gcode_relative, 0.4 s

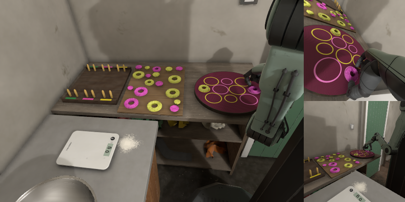R -15 -449 34, 0 0 -100, 72 -69 0, 35, tips 21 19 134, 21 93 136, 8 53 86, -14 48 77. Base. Camera 251 389 642, 24 -72 -66, -97 -25 -8

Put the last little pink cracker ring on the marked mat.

G91 G1 X49.9 Y-13.3 Z26.9 A0.0 B0.0 C0.0 S33.3
M100 (thumb) -0.1 1.1 -1.0
M100 (middle) 0.0 -0.2 1.9
M100 (ring) 0.0 0.0 1.2
